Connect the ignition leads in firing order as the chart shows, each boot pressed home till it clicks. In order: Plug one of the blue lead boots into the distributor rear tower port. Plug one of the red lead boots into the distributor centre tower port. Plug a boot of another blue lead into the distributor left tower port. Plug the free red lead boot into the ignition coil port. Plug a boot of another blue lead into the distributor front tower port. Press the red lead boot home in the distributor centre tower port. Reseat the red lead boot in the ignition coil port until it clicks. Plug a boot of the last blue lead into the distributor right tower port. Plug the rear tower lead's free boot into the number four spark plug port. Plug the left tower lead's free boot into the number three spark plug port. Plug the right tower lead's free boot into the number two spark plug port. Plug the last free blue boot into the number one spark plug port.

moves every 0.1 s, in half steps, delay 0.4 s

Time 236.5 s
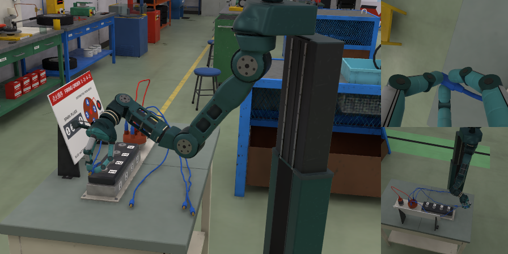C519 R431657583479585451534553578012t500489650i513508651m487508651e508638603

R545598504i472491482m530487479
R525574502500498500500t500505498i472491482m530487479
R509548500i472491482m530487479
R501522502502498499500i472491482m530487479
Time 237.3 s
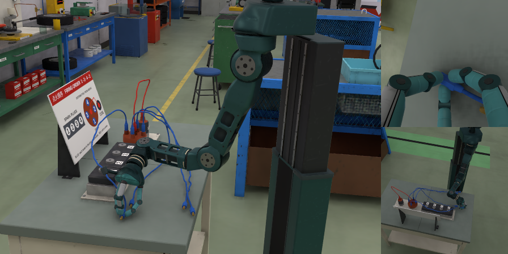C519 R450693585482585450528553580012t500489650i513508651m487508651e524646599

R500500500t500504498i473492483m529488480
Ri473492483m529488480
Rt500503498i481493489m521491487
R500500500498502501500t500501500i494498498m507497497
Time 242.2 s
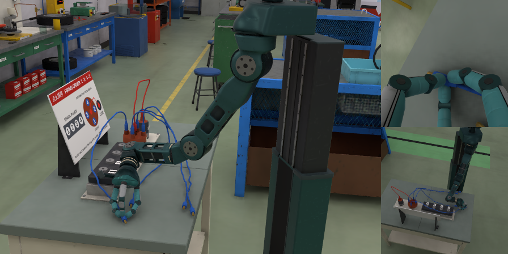C519 R451693583497579438504562579007t500493646i512507650m487507650e510639605

R470420561522512516500t500505497i477487483m525486482
R463424579528516520500i476487482m526486480
R461430591531520521500i475487481m527485480
R463436597531522521500t500505497i474487480m528485479
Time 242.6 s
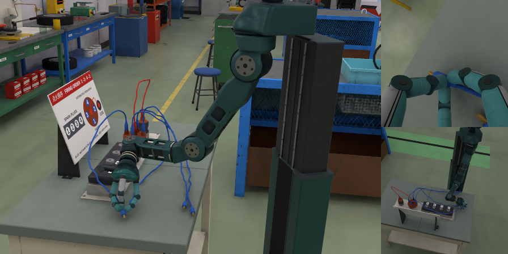C519 R449686585495580440504560580005t500496645i512507650m487507650e512640605

R468442601533522521500t500506497i473486480m529485478
R472448606534520518500t500506496i472486479m529485477
R478456610534520514500i472486478m529485476
R479464614534518509500i472487479m529485477
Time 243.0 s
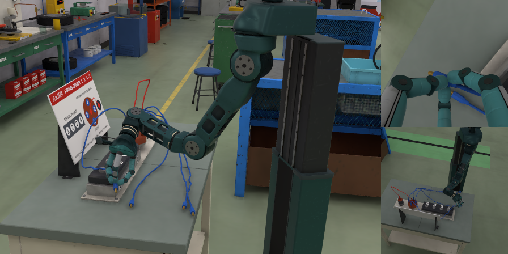C519 R440668604474589462508541591005t500496645i512507650m487507650e512638610

R482476615539516505500t500506497i472487479m529485477
R486486617543516499500i472487479m530485477
R490496618546514491500i472487478m530485476
R494502618550510485500i472487478m530485476
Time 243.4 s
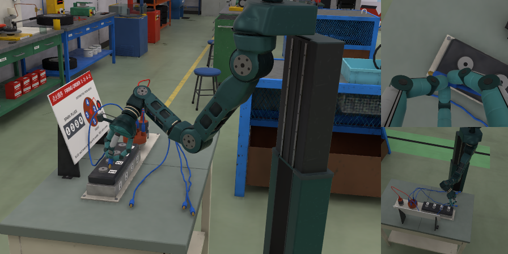C519 R434657629459591491518518597005t500496645i511507650m487507650e509634617

R499504618551506476500t500505497i472487479m530486477
R504506616546502471500i472488479m530486477
R509518601537500471500i472488479m530486477
R511532580528500475500i472488479m530486477
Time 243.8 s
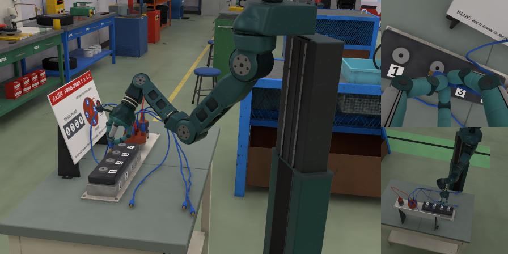C519 R432655656463590524528486595005t500496645i511507650m487507650e504628622

R508538543515500485500t500504497i472489479m530486477
R503538512507500495500i472489479m530487477
R499524498t500504498i472489479m530487477
Rt500505498i471488478m531486476
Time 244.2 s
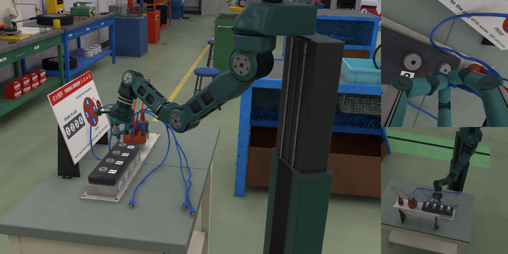C519 R433656678480584550524455586005t500496645i511507650m487507650e499622626

Ri470488478m531486476
Ri470488477m531486475
Rt500504498i471489478m531486476
Ri471489478m531486476
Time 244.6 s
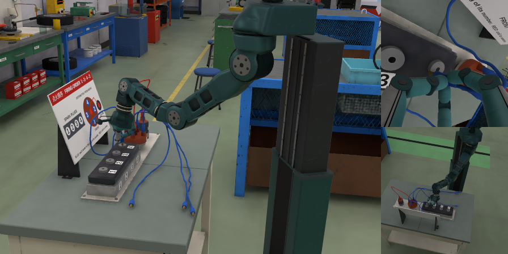C519 R434663684485582556521447582005t500496645i511507650m487507650e498620627

Rt500503498i471489478m531487476
Ri471489478m531487476
Rt500502499i471490479m531487476
Rt500503499i470489478m531486475
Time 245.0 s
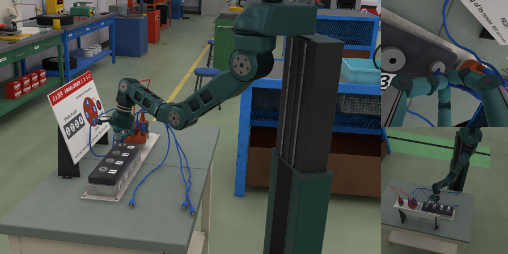C519 R434663684485582556521448582005t500496645i511507650m487507650e498620627

Ri470489478m532486475
Ri470489478m532486475
Ri470489478m532486475
Rt500502499i470490478m532486475
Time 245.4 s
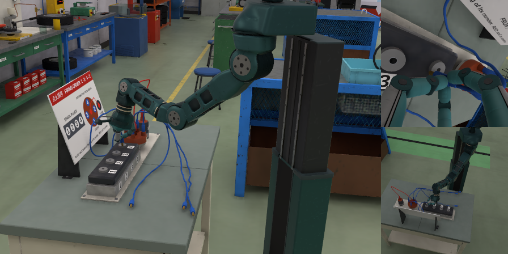C519 R434663684485582556521448582005t500496645i511507650m487507650e498620627

Ri470490478m532487475
Rt500501500i470490478m532487475
Ri470490478m532487475
R500496500i470490478m532487475
R501492502i470490478m532487475
R499488503504500500500i470490478m532487474
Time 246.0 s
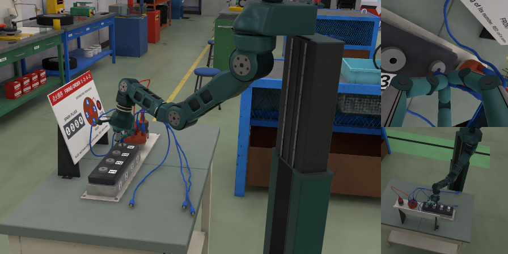C519 R434663684485582556521448583005t500496645i511507650m487507650e498620627

R500488504508500503500i470490478m532487474
R501492502514500507500t500500501i470490478m532487474
R503496501519500509500i470490478m532487474
R502498499522500510500i470491478m532487474
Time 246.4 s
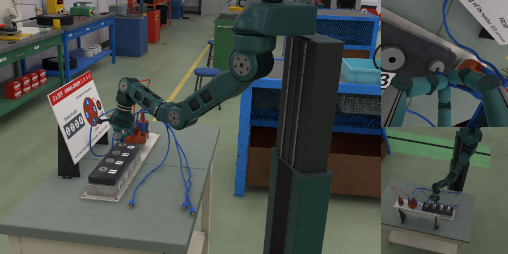C519 R434662685485581556521447582005t500496645i511507650m487507650e498620627

R500502500521500508500t500499501i470491479m532487475
R500506500520500506500i471491479m532487475
R502506499518500505500t500498501i471491479m532487475
R502506499511500506500i471491479m532488475
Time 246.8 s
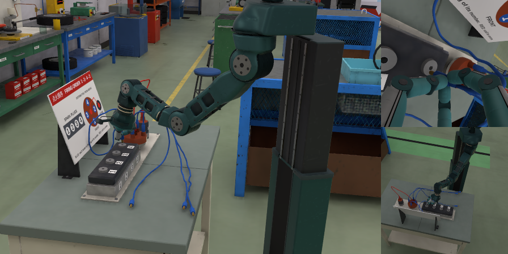C519 R434661685481574565524439576005t500496645i511507650m487507650e500624624

R500504500506500504500i471491479m532487475
Rt500500501i470491478m533487474
Rt500501500i469490477m533487473
Ri469490477m533487473
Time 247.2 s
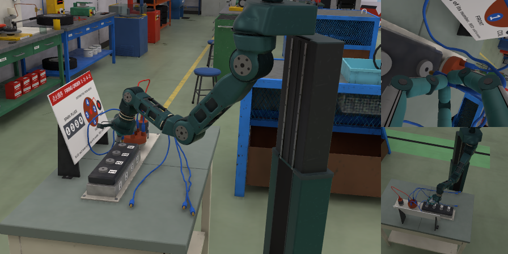C519 R435661686478563574527431567005t500495646i511507650m487507650e504630618

Ri470491478m532487474
Ri470491478m532488474
R500502500t500500501i470491478m532487474
R500504500i470491478m533487474
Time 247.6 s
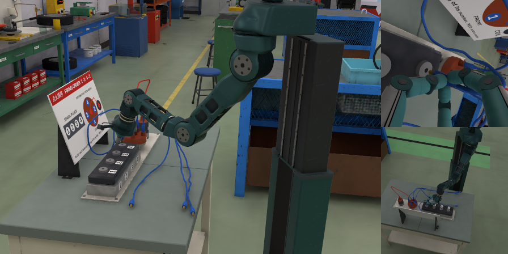C519 R435662686477562575528430566005t500495646i512507650m488507650e505631617

R500508500i470491478m532487474
R500512500t500499501i471492480m530489477
R500514500i471493480m530489477
R500512500t499498501i472493480m531489476
R500508500i471493480m531488475
R500506500i471493480m531489476
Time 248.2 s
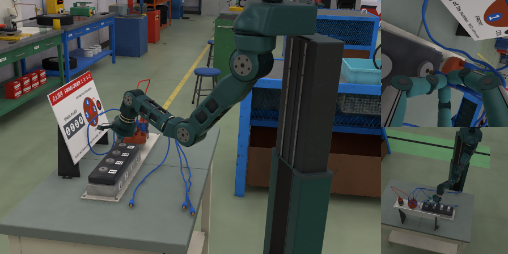C519 R434663686477562575528430566005t500495646i512507650m488507650e505632617

R499506498i470492479m531488476
Rt500510493i476486482m525486481
hold
Rt500509494
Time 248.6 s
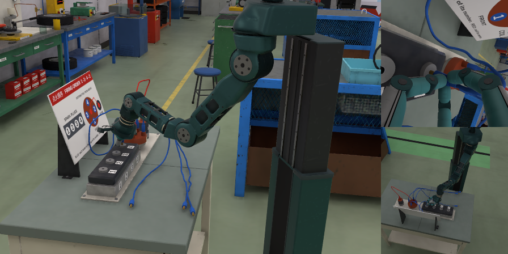C519 R435665686477561576529430565006t500494647i512507650m488507650e506632617

Ri474485480m527484479
Ri473485479m528484478
R500504500
R500506500i473485479
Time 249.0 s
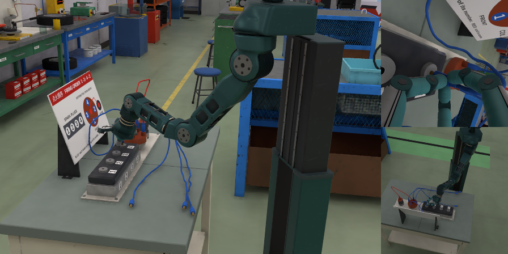C519 R435665686477561576528430565005t500496645i512507650m487507650e506632617

R499512498m529484477
R500516500i473485479m529484477
R500520500i473485479m529484477
R500522500t500506496i472485478m529484477
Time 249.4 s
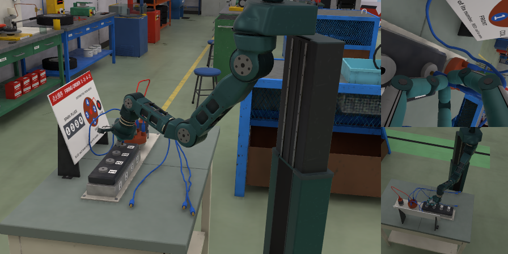C519 R435665686477561576528430565005t500496645i512507650m487507650e506632617

R500524500i472485478m529484477
R500526500497500497500i472485478m529484477
R500526500t500505497i472486478m529485477
R497520499i472486478m530485477
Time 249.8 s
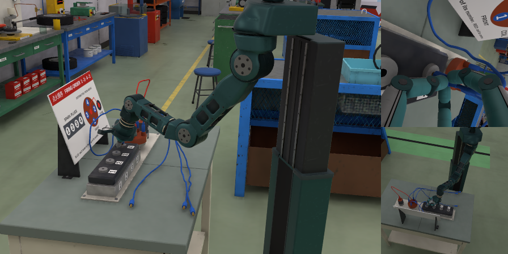C519 R435667686477561576529430565005t500497644i512507650m487507650e506632617

R499510498t500505498i472486478m530485477
R500500496i471486478m530485476
R499494498i471486478m530485476
R499492498i471486478m530485476
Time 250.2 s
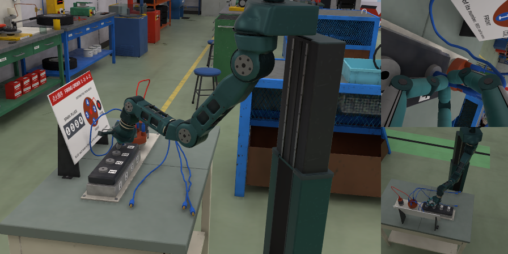C519 R435668686477560576529429565005t500497644i512507650m487507650e506632617

R499490498t500504497i472487478m530486476
Rt500504498i472487479m529486477
Rt500503498i473488479m529486478
Ri473488479m529487478
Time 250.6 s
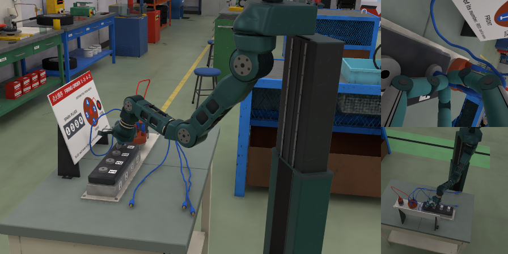C519 R435668686477562575528430566004t500497645i512507650m487507650e506632617

R499492498t500502499i479491486m523490485
R499496498t500501500i492497496m508496496
R502500499t500499500i501500500m499500500
R501502497i501501500
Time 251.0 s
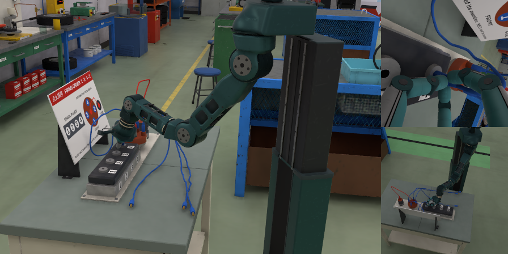C519 R435668686478562575528431566005t500496645i511507650m487507650e506632617

Rt500497500i502501500m499501499
R502502499t500497500m499501499
Rt500496501i503502500m498501500
Rm498501500
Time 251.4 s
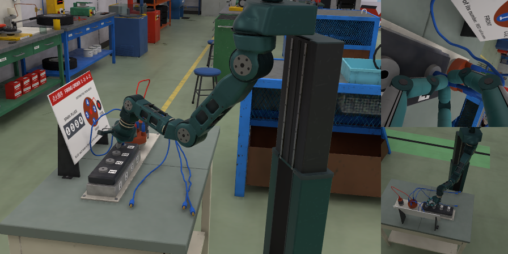C519 R435668686477562575528430566007t500496645i513507650m485508651e506632617

R501500497t500497501
R503492486t500492504i502501501m498501501
R503480471t500490505i503502502m498501501
R504458448498502501500t500490504m498501501
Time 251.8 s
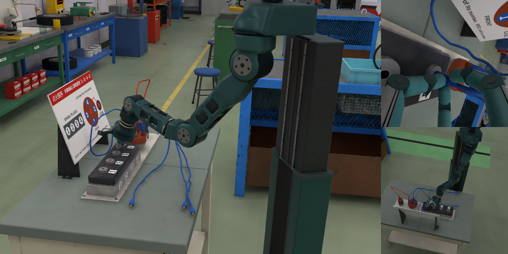C519 R435668686477562575528430566014t500492646i515509650m483510651e506632617

R508440429493504505500t500492503i503502501m497502501
R514428416487506510500
R520424411482508514500t500497501i502501500
R531442401482506514500
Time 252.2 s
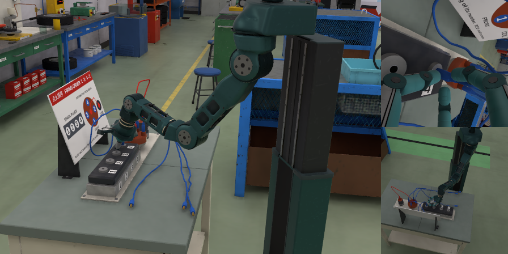C519 R435663680477562575529431566024t500482651i518511652m481511652e506634614

R541470393483504512500t500499500
R552508394482500510500
R557538401480496509500
R562560412476492504500
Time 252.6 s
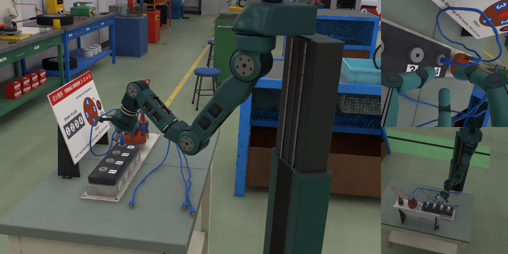C519 R439648660474568569537442572031t500476652i521512652m479512652e509637608

R564570422473488503500
R560570428473488503500
R553560436475492502500
R536546456483496501500
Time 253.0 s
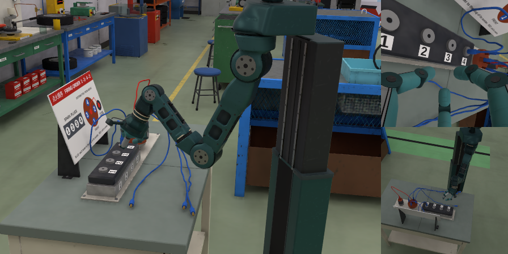C519 R449653640468574559539453579032t500476652i521512652m479512652e519643600

R518534477490498502500
R507520491496498500500
hold
hold
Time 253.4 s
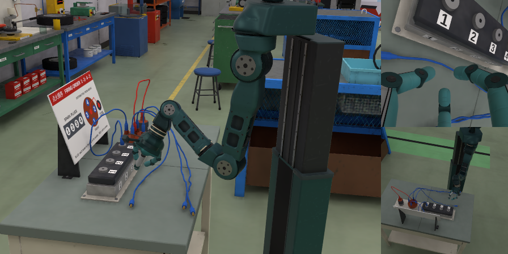C519 R462668624463583541534471589032t500476652i521512652m479512652e540650591

hold
B499500499
B495500493
R500500500 B486500481
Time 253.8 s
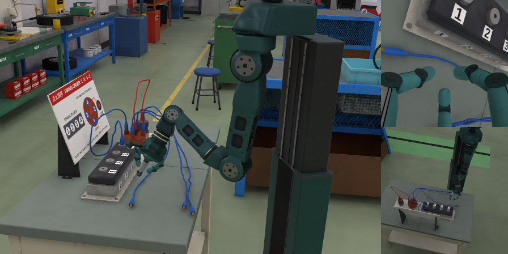C519 R463670623462584540533472590032t500476652i521512652m479512652e542650590

B474501467
B464501454
R511496504 B457502444
B451503435
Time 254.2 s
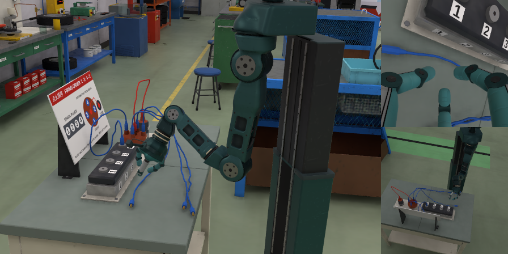C519 R466671626464584541535472589032t500476652i521512652m479512652e545650592

B446504430
B443504428
B443504428
R502498499 B444504430
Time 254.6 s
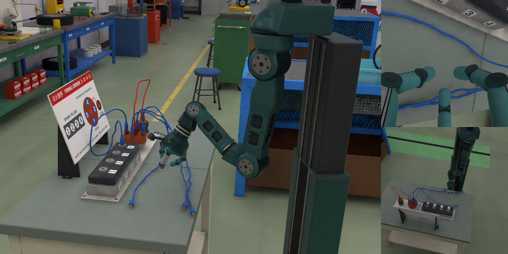C519 R492670646471584546550472582032t500476652i521512652m479512652e563650598

B448503434
B454503442
B461502450
B470501462
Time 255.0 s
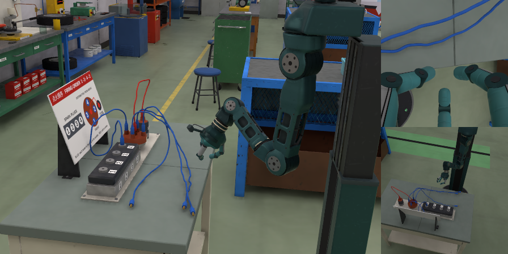C519 R531670664481584551567472569032t500476652i521512652m479512652e589650603

B480501475
R494502501 B490501487
R493502499 B501500492
B512500483
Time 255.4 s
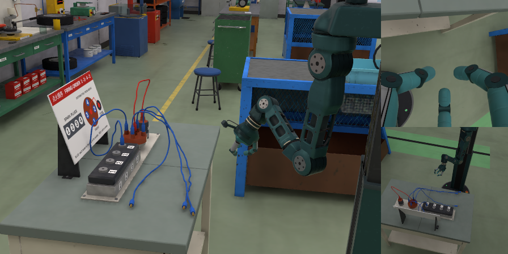C519 R558670672489584553576473559032t500476652i521512652m479512652e605650602

B523500467
R495502504 B533499452
B540498439
R498504505 B545497432
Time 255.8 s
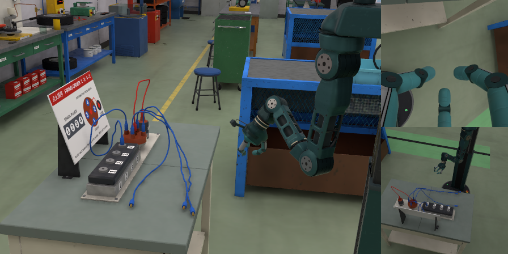C519 R564670673491584554578473556032t500476652i521512652m479512652e610650602

B549497428
B550497428
B549497429
B545497435
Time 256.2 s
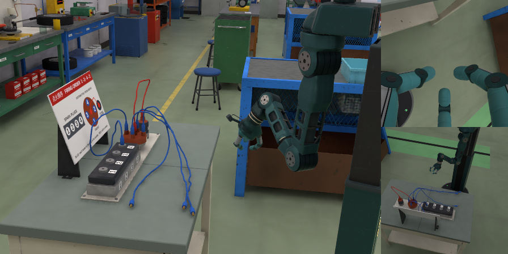C519 R563670692501584555587472541032t500476652i521512652m479512652e597650614

B538498444
R504498498 B530498456
B521499470
R502496495 B511499486
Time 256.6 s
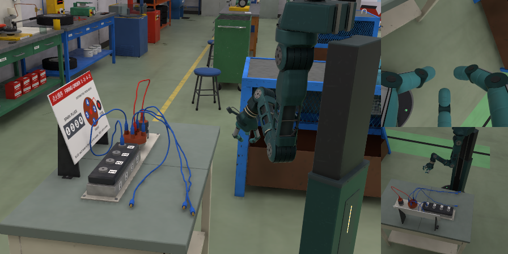C519 R567671714512584553593472522032t500476652i521512652m479512652e584650630

B509499505
R500498496 B519500524
B534501541
R490504507 B543502550
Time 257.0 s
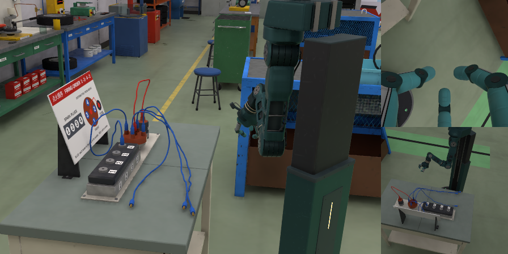C519 R571671724518584551595472513032t500476652i521512652m479512652e579650638

R487506510 B545502550
B538501541
B523500525
hold
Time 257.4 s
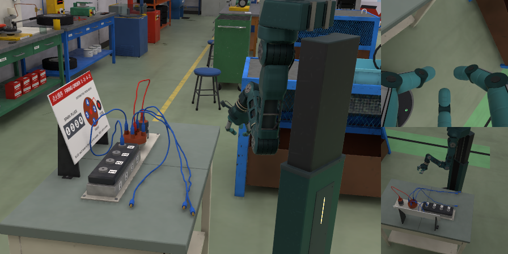C519 R552670729512584553594473523032t500476652i521512652m479512652e568650646

hold
R511496495
hold
hold
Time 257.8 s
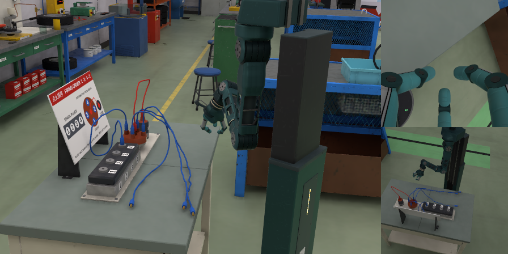C519 R532671734508584554591472530032t500476652i521512652m479512652e557650652

hold
hold
R504498498
hold
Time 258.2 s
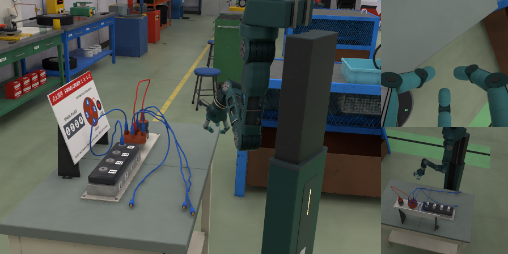C519 R534670733508584554591472530032t500476652i521512652m479512652e558650651

hold
R496484502
R494466492498498501500
R483468461492494508500
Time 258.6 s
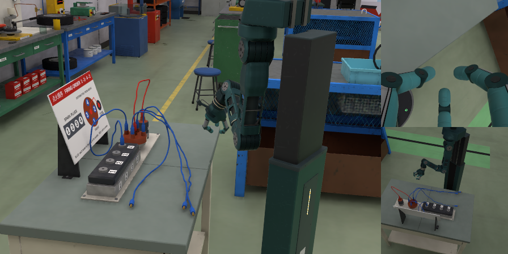C519 R535670733508584554591472530032t500476652i521512652m479512652e558650651

R471482428484488513500
R460502402479482516500
R454518389477480517500
R453524385473480518500
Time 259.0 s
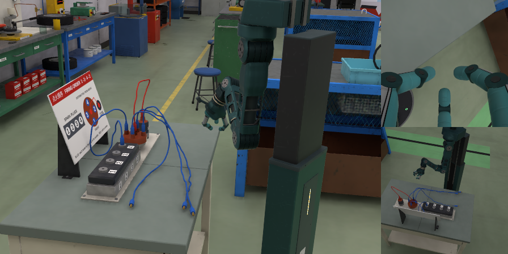C519 R533666732506584553591474532032t500476652i521512652m479512652e557650653

R454524385470478517500
R456522384469474514500
R459522385468472512500
R462520383467472510500
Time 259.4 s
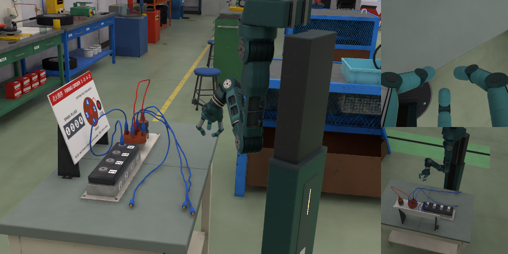C519 R522668707487592536588493548032t500476652i521512652m479512652e560650641

R463520379465468509500
R466518377463464510500
R470514380461462510500
R472512381460458509500
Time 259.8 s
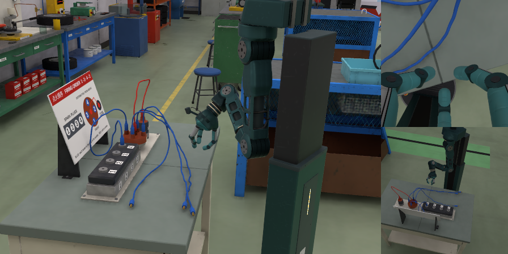C519 R513672681474596511576513564032t500476652i521512652m479512652e565649632

R475512378460454509500
R477510377456452510500
R481508375453452512500
R483506376451454513500
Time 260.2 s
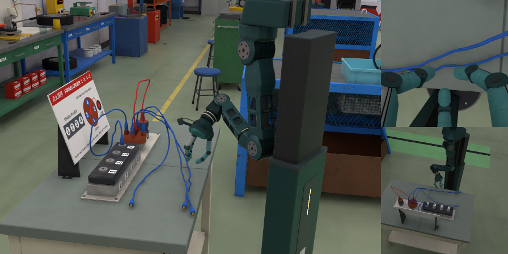C519 R507675656470593481558534574032t500476652i521512652m479512652e569648629

R485510380450458511500
R487522394454466509500
R493536418463476505500
R497542453477486503500
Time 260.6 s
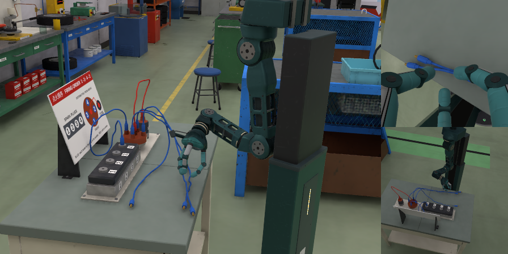C519 R502677628477579443527561575032t500476652i521512652m479512652e572649633

R499540483
R500524496
hold
R500502500
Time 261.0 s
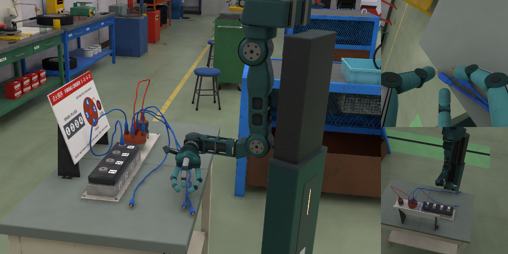C519 R501682607490558419508582557032t500476652i521512652m479512652e569650640

hold
hold
R500506500500498500500
R501512497500496500500
